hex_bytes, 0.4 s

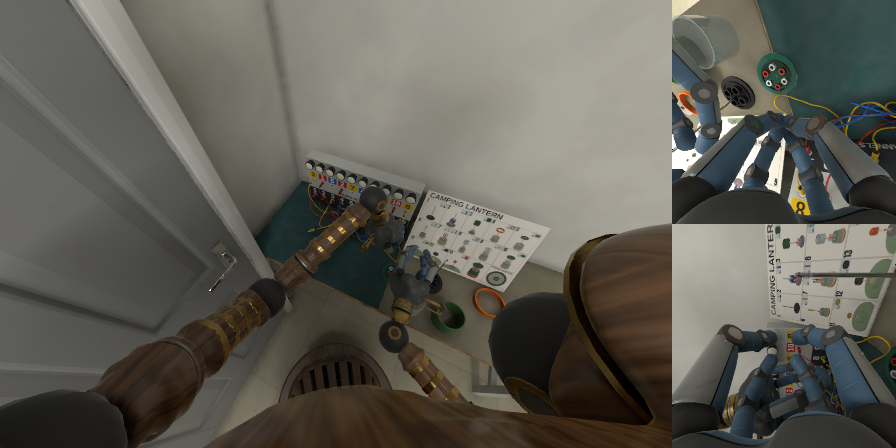R 282 689 362, 43 0 90, -64 71 31, 35, tips 0 -28 179, 28 0 179, 0 27 179, -28 0 179. L 213 766 437, 36 93 -4, -93 36 -6, 0, tips 0 9 180, 10 1 180, 1 -8 179, -11 -4 181. Base. Head -10 54. Camera 904, 0 81 58, 100 0 0

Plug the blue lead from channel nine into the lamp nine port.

800800800800800800D1C8008008008008008008008008008008008008127D06938CE6B84DEFFF800800800800800800800800800800800800800800800800800
